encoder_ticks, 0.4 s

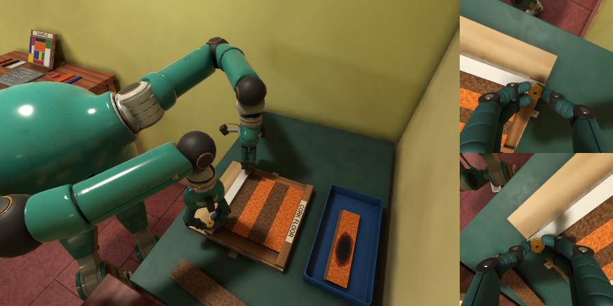R joints 135 -8 -71 57 92 -94 8, 359 279 38, 0 0 -100, 8 100 0, 15, tips 0 -17 145, 12 15 146, -12 15 146. L joints -45 70 80 134 99 -92 -21, 234 477 38, 0 0 -100, -78 63 0, 14, tips 0 16 145, 12 -16 146, -12 -14 145. Torso joints 303. Base. Camera 700 172 585, -66 34 -68, 49 87 -5
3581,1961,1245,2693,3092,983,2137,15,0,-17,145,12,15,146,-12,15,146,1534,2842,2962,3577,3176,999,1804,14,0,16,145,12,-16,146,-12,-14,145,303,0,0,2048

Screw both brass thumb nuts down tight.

3582,1961,1246,2692,3093,983,2137,1,0,-9,142,12,11,145,-12,10,145,1576,2840,2945,3571,3174,968,1189,0,0,7,141,12,-8,143,-12,-9,144,303,0,0,2048
